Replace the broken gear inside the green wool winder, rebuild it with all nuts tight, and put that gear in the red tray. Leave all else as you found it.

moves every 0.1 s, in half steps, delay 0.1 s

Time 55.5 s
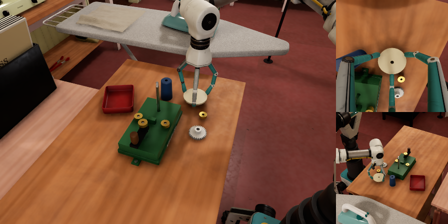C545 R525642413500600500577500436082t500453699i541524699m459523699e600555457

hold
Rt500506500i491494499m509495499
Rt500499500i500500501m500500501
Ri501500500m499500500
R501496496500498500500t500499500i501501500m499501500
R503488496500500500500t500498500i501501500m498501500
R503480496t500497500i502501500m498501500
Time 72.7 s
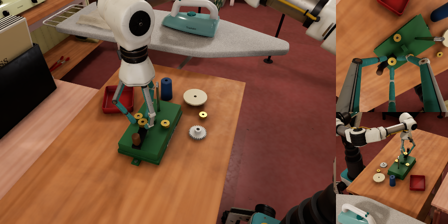C545 R482621363500600500600500496035t500476699i520512700m480512700e548544423

R500498498500630500500
R501498496500630498500e501480492
R501498496500632500500
R500496498500632500500
R503498496500632500500
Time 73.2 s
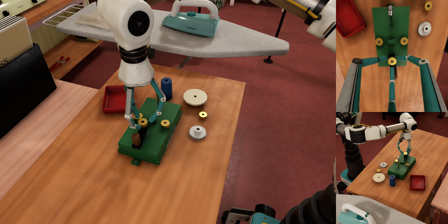C545 R482621363500600500554500416035t500476699i520512700m480512700e548540422

R502498498500632498500
R500498498500632498500
R501498496500628500500
R501502496500602500500
R502504498500572500500
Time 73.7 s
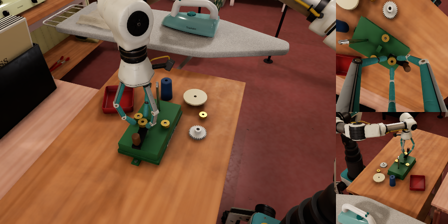C545 R482621363500600500462500407035t500476699i520512700m480512700e549536420

R502508498500542500500
R500510498
R500508498500508500500
hold
hold
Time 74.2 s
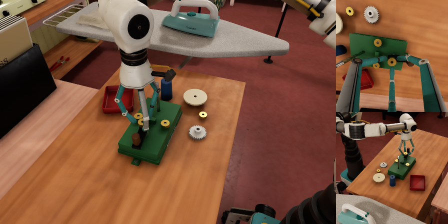C545 R482622363500600500433500426035t500476699i520512700m480512700e549535420

hold
Rt500502500i497498500m502499500
R503500496502498500500t500508500i495497500m504497500
R503500496502488500500t500510500m504497500
R503498496500470500500t500504500i495497500m504497500
R501498496500434500500t500498500i499499500m505498500e497512504
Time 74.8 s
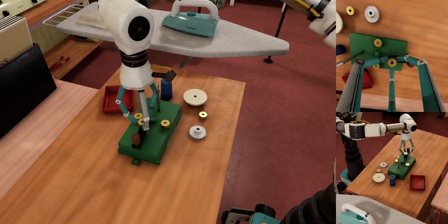C545 R482623363500600500436500423025t500482700i516510700m483509700e549535420

R500498498500398500500t500504499i496497499m504499499
R500498498500374500500t500511497i489493496m511495496
R501498496500364500500t500514496i484490493m515493494
R501498496500360500500m515493494
R501496496500358500500e499522508
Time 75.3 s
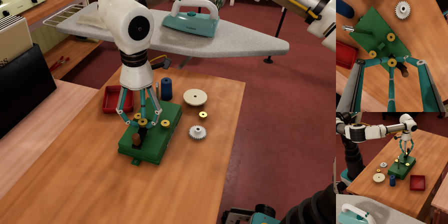C545 R482623363500600500508500400021t500483699i514510700m484507699e548539421

R503496496500358500500t500513496i484489493m516494494
R503496496500358500500t500514495i482488492m518493493
R503496496500360502500
R502496498500360502500t500516494i480487491m521492492
R502496498500360500500i479486491m522492492
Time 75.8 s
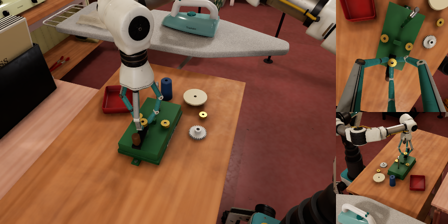C545 R482623363500600500589500455021t500483699i514510699m485506699e547543422

R502496498500358500500e497518504
R502496498500358500500t500516495
R502496498500358500500
R502496498500360502500
R500496498500360502500
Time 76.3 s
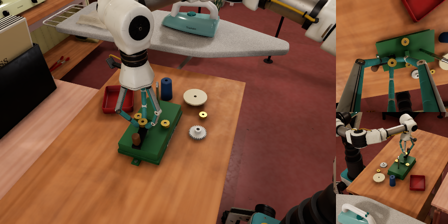C545 R482623362500600500584500554021t500484699i514510699m485507699e547547423

R500496498500360500500e500510502
R500496498500358500500i480486491m523493492
R500496498500358500500
R500496498500358502500
R500496498500360502500
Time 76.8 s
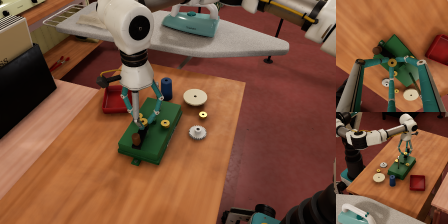C545 R482623362500600500498500600021t500484699i514510699m485507699e547550424

R500496498500360500500
R500496498500360500500
R498496498500362500500
R498496498500378500500
R498496498500402500500m523494492e500502500
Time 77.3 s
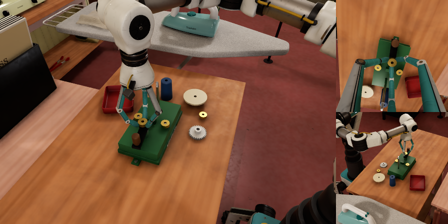C545 R482623363500600500414501551021t500484699i514509699m485507699e546553424

R501496496500438500500
hold
hold
hold
hold
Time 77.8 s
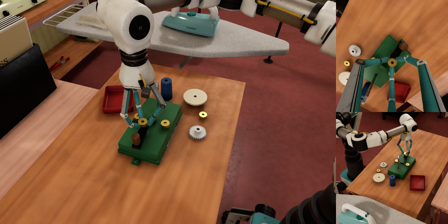C545 R482623363501600500402501518021t500484699i515509700m485508699e546553424

R499494496t500512496i484490494m517495494
R499492496500504500500t500504499i494497498m506498498
R499486496500512500500t500499500i501500500m499500500
R501482496500526502500t500499500i501501500m499501500
R501482496502560502500t500499500i502501500m499501500
R501488496502596500500t500499500i502501500m499501500
R500496498500622500500t500496500i504502500m496502500
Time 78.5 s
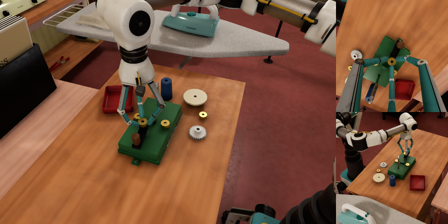C545 R482620363500600500407500538026t500481699i517510700m483509699e546552424

R500498498500632500500m496503500
R502498498500634500500t500497500
R502498498500634500500e502490500
R503498496500636500500
R500498498500636500500
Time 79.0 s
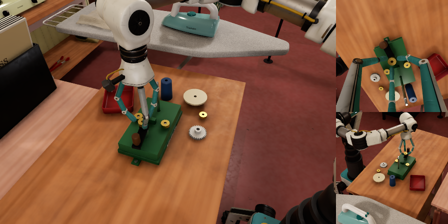C545 R482620362500600500477500597035t500477699i520512700m479512699e547550424

R502498498500636500500
R500498498500634500500e502486498
R502498498500634500500
R501498496500634500500
R501498496500636500500
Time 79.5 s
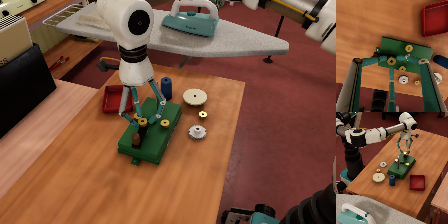C545 R482620363500600500569500573035t500477699i520512700m479512699e547547423

R501498496500636500500
R502498498500636500500e504482499
R502498498500634500500
R502498498500634500500
R501498496500634498500
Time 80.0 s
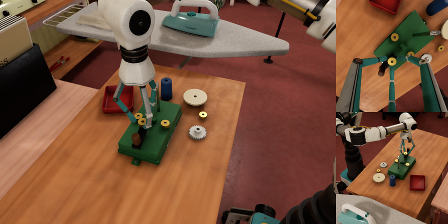C545 R482620363499600500599500483035t500477699i520512700m479512699e548543423

R501498496500636498500
R501498496500632500500
R500500498502606500500
R502504498500574500500e499492496
R500508498500542500500
